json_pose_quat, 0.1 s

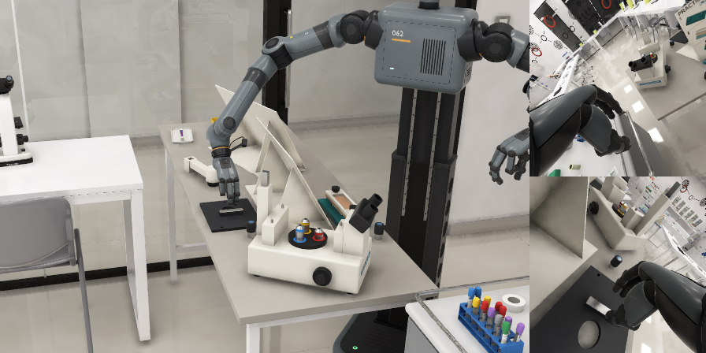R 419 -497 73, 0 1 -100, 74 67 1, 36, tips 17 21 124, 26 72 124, 6 73 124, -13 40 67. L 480 356 352, 0 -2 -100, -73 69 -1, 45, tips 17 -16 123, 26 -78 125, 6 -78 124, -13 -40 67. Base. Camera 2277 550 1059, -82 -41 -39, -45 89 2
{"right": {"position": [0.419, -0.497, 0.073], "rotation": [0.001, -0.407, -0.914, -0.003], "gripper": 0.036, "thumb": [0.017, 0.021, 0.124], "index": [0.026, 0.072, 0.124], "middle": [0.006, 0.073, 0.124], "ring": [-0.013, 0.040, 0.067]}, "left": {"position": [0.480, 0.356, 0.352], "rotation": [0.005, 0.395, -0.919, 0.007], "gripper": 0.045, "thumb": [0.017, -0.016, 0.123], "index": [0.026, -0.078, 0.125], "middle": [0.006, -0.078, 0.124], "ring": [-0.013, -0.040, 0.067]}, "base": [0.000, 0.000, 0.000]}

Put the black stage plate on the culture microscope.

{"right": {"position": [0.417, -0.497, 0.069], "rotation": [0.001, -0.403, -0.915, -0.003], "thumb": [0.017, 0.020, 0.124], "index": [0.026, 0.073, 0.124]}}
